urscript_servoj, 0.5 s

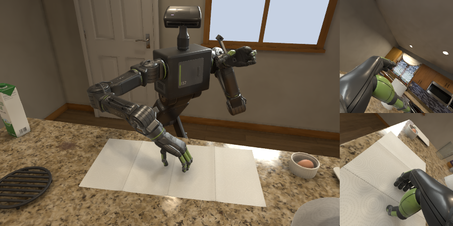R joints 83 69 -79 85 109 -64 -40, 516 -366 969, 2 -1 -100, 63 77 0, 52, tips 15 13 124, 21 80 125, 4 80 125, -12 81 122, -27 83 109. L joints 49 -7 -35 128 -13 -68 97, 456 -67 1303, 51 -85 9, -76 -50 -42, 96, tips 15 12 123, 21 -106 124, 4 -106 125, -13 -107 122, -28 -104 102. Torso joints 396. Camera 1075 -725 1551, -75 45 -49, 52 85 -1
servoj([1.4554, 1.2089, -1.3779, 1.4764, 1.9088, -1.1221, -0.7040]) # right
rq_move(118) # right
set_thumb([0.015, 0.013, 0.124]) # right
set_index([0.021, 0.080, 0.125]) # right
set_middle([0.004, 0.080, 0.125]) # right
set_ring([-0.012, 0.081, 0.122]) # right
set_little([-0.027, 0.083, 0.109]) # right
servoj([0.8517, -0.1216, -0.6107, 2.2334, -0.2198, -1.1794, 1.6868]) # left
rq_move(0) # left
set_thumb([0.015, 0.012, 0.123]) # left
set_index([0.021, -0.106, 0.124]) # left
set_middle([0.004, -0.106, 0.125]) # left
set_ring([-0.013, -0.107, 0.122]) # left
set_little([-0.028, -0.104, 0.102]) # left
set_torso([0.396])

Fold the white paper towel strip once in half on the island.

servoj([1.4497, 1.2083, -1.3798, 1.4737, 1.9105, -1.1176, -0.7087]) # right
rq_move(152) # right
set_thumb([0.015, 0.020, 0.124]) # right
set_index([0.021, 0.072, 0.125]) # right
set_middle([0.004, 0.073, 0.125]) # right
set_ring([-0.012, 0.072, 0.122]) # right
set_little([-0.027, 0.073, 0.109]) # right
servoj([0.8524, -0.1221, -0.6108, 2.2313, -0.2197, -1.1787, 1.6870]) # left
